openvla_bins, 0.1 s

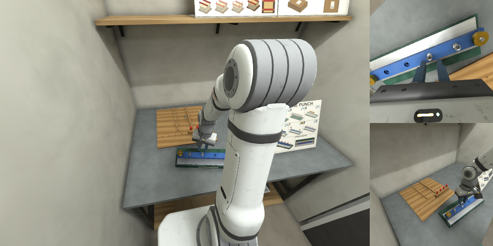R 95 141 721, 0 74 67, -95 -22 24, 23. Base. Camera 692, 0 -74 -67

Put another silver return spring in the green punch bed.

124 116 140 129 139 138 61 128 128 128
